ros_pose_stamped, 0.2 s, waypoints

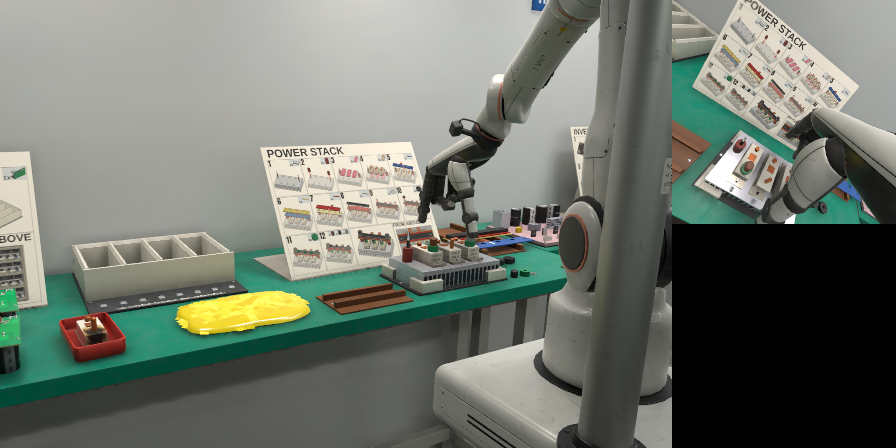R 559 -142 124, -2 1 -100, 100 0 -2, 97, tips 21 -13 176, 23 147 177, 8 64 118, -14 57 94, -30 56 84. Base. Camera -399 670 398, 85 -48 -22, -49 -87 2
pose: {position: {x: 0.5591, y: -0.1424, z: 0.1242}, orientation: {x: -0.708, y: -0.707, z: 0.002, w: 0.009}}
gripper: {position: 0.0974}
thumb: {thumb_x: 0.0211, thumb_y: -0.0133, thumb_z: 0.1757}
index: {index_x: 0.0234, index_y: 0.1466, index_z: 0.1770}
middle: {middle_x: 0.0079, middle_y: 0.0641, middle_z: 0.1183}
ring: {ring_x: -0.0138, ring_y: 0.0570, ring_z: 0.0935}
little: {little_x: -0.0302, little_y: 0.0558, little_z: 0.0842}
base: {forward: 0.0000, left: 0.0000, turn_left: 0.000}

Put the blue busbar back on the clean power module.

gripper: {position: 0.0991}
thumb: {thumb_x: 0.0211, thumb_y: -0.0157, thumb_z: 0.1756}
index: {index_x: 0.0219, index_y: 0.1482, index_z: 0.1764}
middle: {middle_x: 0.0091, middle_y: 0.0614, middle_z: 0.1084}
ring: {ring_x: -0.0139, ring_y: 0.0578, ring_z: 0.0929}
little: {little_x: -0.0298, little_y: 0.0559, little_z: 0.0843}
base: {forward: -0.0001, left: 0.0002, turn_left: 0.000}
